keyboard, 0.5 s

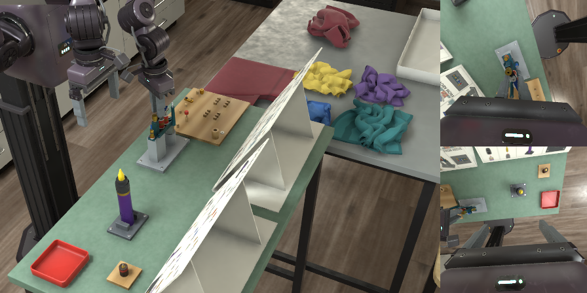R -269 720 1018, 0 100 0, -44 0 -90, 110. L -166 886 1238, 0 100 0, -60 -1 80, 18. Base. Camera 1047, 0 63 77, 100 0 0

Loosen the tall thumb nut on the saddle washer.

L> a1 r16 s5 q21 z6
